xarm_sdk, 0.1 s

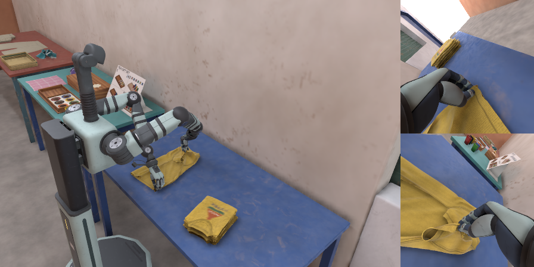R 535 -87 103, -13 -8 -99, 19 98 -10, 0, tips 13 34 105, 19 42 106, 3 40 106, -11 39 102. L 273 -163 14, -12 -8 -99, -2 100 -8, 0, tips 14 -38 101, 17 -50 105, 3 -48 105, -10 -44 102. Base. Camera -481 -1304 1151, 59 63 -51, 74 -68 2
right.set_servo_cartesian([535.1, -86.6, 103.1, -174.1, -6.4, 168.4])
right.set_gripper_position(0)
right.move_thumb(13.1, 34.2, 104.7)
right.move_index(18.6, 42.5, 105.6)
right.move_middle(3.2, 40.3, 105.6)
right.move_ring(-10.8, 38.6, 101.8)
left.set_servo_cartesian([273.0, -162.7, 14.4, -175.4, -7.0, -179.2])
left.set_gripper_position(0)
left.move_thumb(14.2, -37.9, 101.0)
left.move_index(17.3, -50.2, 105.3)
left.move_middle(3.3, -48.4, 104.7)
left.move_ring(-10.3, -44.0, 101.9)
base.move(0.0, 0.0, 0.0)

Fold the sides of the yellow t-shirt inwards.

right.set_servo_cartesian([536.7, -79.9, 104.3, -173.9, -6.4, 168.2])
right.move_thumb(19.5, 74.2, 77.7)
right.move_index(13.8, 16.0, 89.5)
right.move_middle(4.6, 27.0, 97.9)
right.move_ring(-10.7, 38.9, 102.1)
left.set_servo_cartesian([272.4, -162.1, 23.8, -174.9, -6.8, -179.3])
left.move_thumb(18.0, -66.9, 81.8)
left.move_index(16.1, -25.2, 93.1)
left.move_middle(4.0, -36.7, 98.9)
left.move_ring(-10.4, -43.2, 101.9)
